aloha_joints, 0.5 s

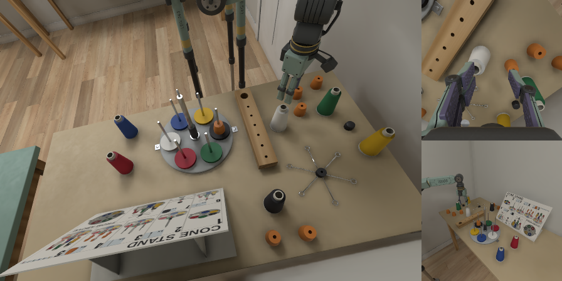R joints -76 102 78 110 75 96 -76, 651 150 154, 0 0 -100, -64 77 0, 55. Torso joints 601. Base. Camera 1045 -108 646, -50 -2 -87, 18 97 -13
[-1.335, 1.780, 1.369, 1.928, 1.303, 1.678, -1.320, 0.45, 0.601, 0.000, 0.000, 0.000]

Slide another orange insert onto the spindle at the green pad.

[-1.450, 1.686, 1.433, 1.887, 1.417, 1.664, -0.980, 0.45, 0.600, 0.000, 0.000, 0.000]
